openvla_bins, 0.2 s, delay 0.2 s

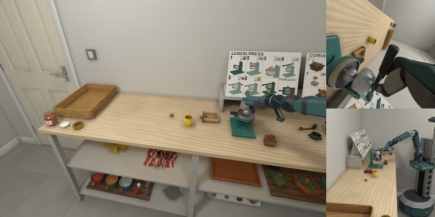R 471 -44 985, 21 -15 97, -98 -6 20, 3, tips 16 33 124, 16 57 125, 7 45 64. Base. Camera 725, -3 -85 -53

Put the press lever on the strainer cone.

130 135 132 131 129 124 0 128 128 128 128 128 128 128 128 128 128 128 128
